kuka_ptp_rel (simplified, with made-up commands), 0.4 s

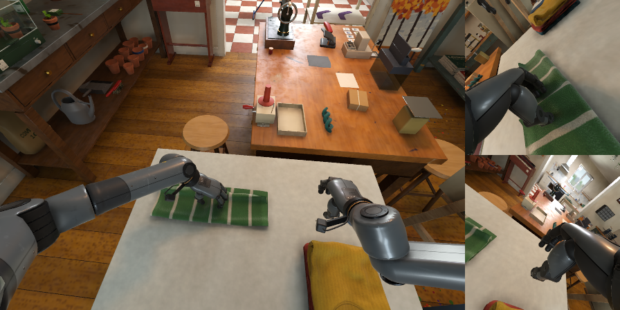R joints 29 97 -88 142 -19 -56 115, 394 -263 936, 16 -3 -99, 98 -11 17, 50, tips 17 14 124, 27 80 125, 6 80 124, -16 80 121. L joints 37 41 -65 86 88 -49 -63, 476 77 761, 0 0 -100, 11 99 0, 46, tips 17 -14 124, 26 -77 125, 6 -76 124, -15 -74 121. Torso joints 745. Base. Head 0 52. Camera 125 -1 1493, 62 0 -79, 0 -100 0

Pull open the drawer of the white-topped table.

R: GRIP(49.7)
L: PTP_REL {A1 0.05, A2 -0.06, A3 0.03, A4 -0.12, A5 0.05, A6 -0.06, A7 -0.05}
L: GRIP(33.3)
L: SET_thumb({thumb_x -0.3, thumb_y -4.8, thumb_z 0.1})
L: SET_index({index_x -0.4, index_y 4.6, index_z 0.1})
L: SET_middle({middle_x 0.0, middle_y 5.1, middle_z -0.1})
L: SET_ring({ring_x 0.5, ring_y 5.9, ring_z 0.0})
